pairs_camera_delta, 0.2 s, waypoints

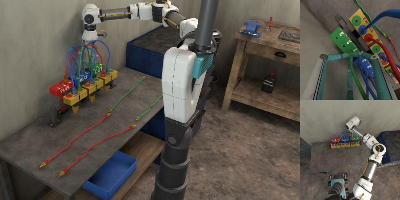R -340 -205 1658, -12 83 54, -16 52 -84, 8, tips 0 -9 198, 9 6 198, -9 6 198. Base. Camera 929, 8 -84 -53

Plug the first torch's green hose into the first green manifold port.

position x=+2 y=+1 z=+4 rotation rx=+0.3 ry=+0.3 rz=-0.2 grip=+38 thumb thumb_x=+0 thumb_y=+31 thumb_z=-15 index index_x=-39 index_y=-24 index_z=-24 middle middle_x=+39 middle_y=-23 middle_z=-23 | base forward=+0 left=+0 turn_left=+0.0
